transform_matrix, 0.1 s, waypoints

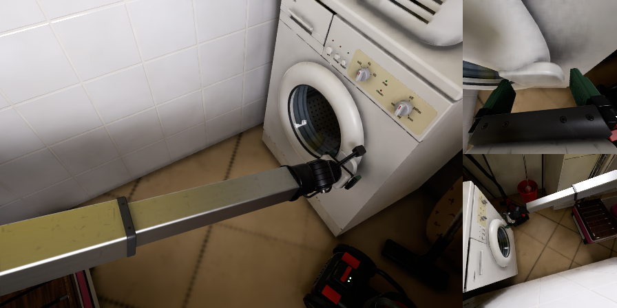R 1300 -93 461, 80 10 -60, 11 -99 -1, 94. Camera 752 -341 1244, 29 49 -82, 87 -50 1
matrix: 0.595 0.111 0.796 1.300 0.056 -0.994 0.097 -0.093 0.802 -0.013 -0.598 0.461; gripper: 0.094

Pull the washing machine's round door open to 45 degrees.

matrix: 0.594 0.121 0.795 1.300 0.065 -0.993 0.103 -0.093 0.802 -0.009 -0.597 0.461; gripper: 0.054
